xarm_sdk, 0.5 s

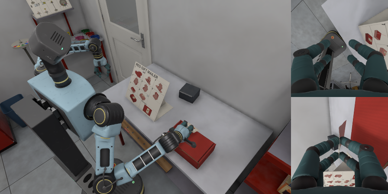R 369 -442 195, 85 -1 -52, -52 8 -85, 0, tips 18 -6 130, 19 6 131, -19 5 130, -19 -8 130. L 403 238 261, 0 -1 -100, 72 -70 0, 35, tips 19 26 132, 19 -26 131, -19 -26 131, -19 26 131. Base. Camera -162 -659 991, 52 49 -70, 62 -78 -8
right.set_servo_cartesian([369.0, -442.1, 195.2, -121.6, 3.7, -92.6])
right.set_gripper_position(0)
right.move_thumb(18.4, -5.6, 129.9)
right.move_index(18.6, 6.4, 130.9)
right.move_middle(-18.6, 4.6, 129.8)
right.move_ring(-18.6, -7.8, 129.5)
left.set_servo_cartesian([403.2, 237.9, 260.8, 179.7, 0.2, 45.7])
left.set_gripper_position(270)
left.move_thumb(19.0, 25.7, 131.5)
left.move_index(18.6, -26.0, 131.3)
left.move_middle(-18.6, -26.1, 130.9)
left.move_ring(-18.6, 26.1, 131.0)
base.move(0.0, 0.0, 0.0)

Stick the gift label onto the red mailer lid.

right.set_servo_cartesian([363.3, -447.0, 195.2, -121.7, 3.5, -92.9])
right.set_gripper_position(1)
right.move_thumb(19.2, 1.2, 126.7)
right.move_index(18.6, -1.6, 127.1)
right.move_middle(-18.6, -2.4, 125.9)
right.move_ring(-18.6, 0.5, 125.7)
left.set_servo_cartesian([404.1, 236.8, 260.0, 179.9, 0.1, 46.1])
left.set_gripper_position(274)
left.move_thumb(19.0, 25.9, 131.6)
left.move_index(18.6, -26.5, 131.4)
left.move_middle(-18.6, -26.4, 131.5)
left.move_ring(-18.6, 26.5, 131.2)
base.move(0.0, -0.1, 0.0)
